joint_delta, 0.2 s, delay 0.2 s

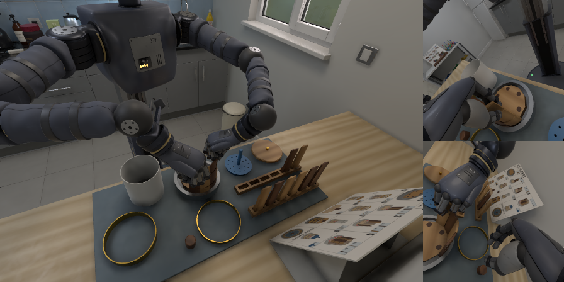R joints 82 56 -84 107 77 -55 14, 551 -182 1102, 0 0 -100, 77 64 0, 18, tips 15 31 125, 24 63 126, 7 63 125, -10 40 66, -21 39 60. L joints 80 10 -91 60 124 -86 -94, 503 -26 1038, -6 -3 -100, 77 63 -7, 2, tips 16 -38 125, 24 -55 126, 6 -55 126, -10 -43 56, -22 -42 51. Torso joints 819. Base. Camera 802 -388 1530, -50 55 -67, 72 70 5

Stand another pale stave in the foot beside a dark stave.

R500500500499500500499499t500500500i500499500m500500500l500500500 L495500497500491507503498t500490497i498506497m500504498r499500501l500500500 B500500500
